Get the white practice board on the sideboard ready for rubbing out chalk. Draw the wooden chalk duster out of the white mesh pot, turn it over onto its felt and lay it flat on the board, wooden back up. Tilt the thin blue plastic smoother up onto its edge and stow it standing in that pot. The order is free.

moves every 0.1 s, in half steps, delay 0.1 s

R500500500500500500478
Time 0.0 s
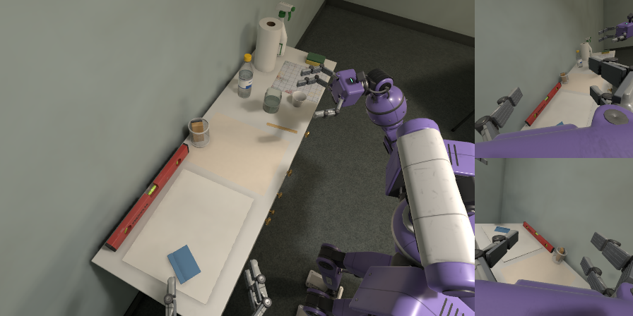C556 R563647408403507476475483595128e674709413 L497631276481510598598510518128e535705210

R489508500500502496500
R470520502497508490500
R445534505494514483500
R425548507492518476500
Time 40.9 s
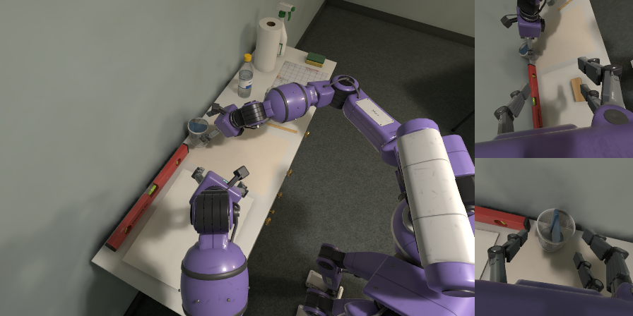C556 R486703419435570530542500591102e605660433 L497664339501575566585534460100e509667231

R566456471e543462516
R554464475
R539474480
R521488490
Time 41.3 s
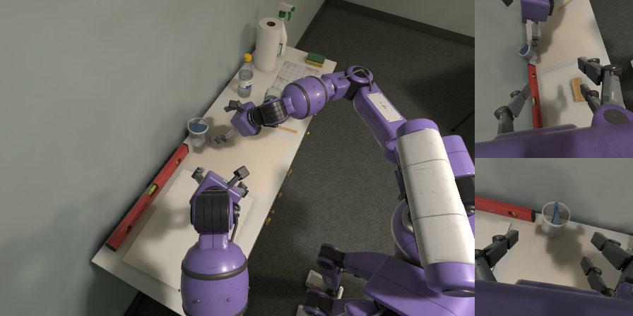C556 R499694413435570530542500591128e613654435 L497664339501575566585534460100e509667231

R505496498
hold
hold
hold
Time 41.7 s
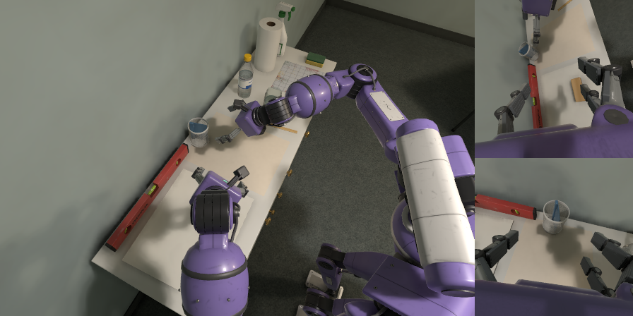C556 R500692412436570530542500591128e613653436 L497664339501575566585534460100e509667231

hold
hold
hold
hold
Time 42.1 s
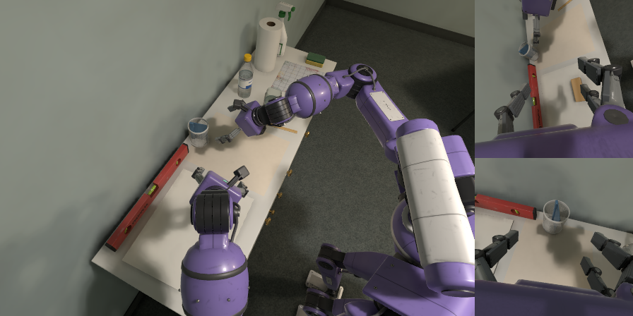C556 R500692412436570530542500591128e613653436 L497664339500575566585534460100e509667231

hold
hold
hold
hold
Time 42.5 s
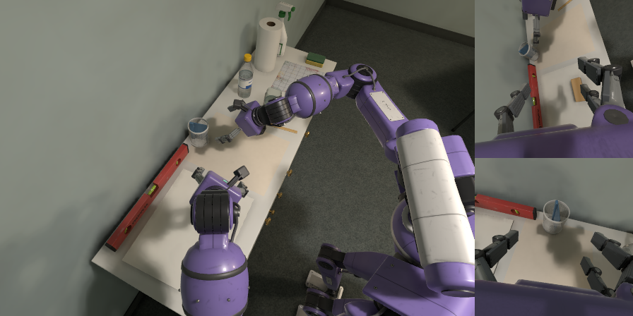C556 R500692412436570530542500591128e613653436 L497664339500575566585534460100e509667231

done
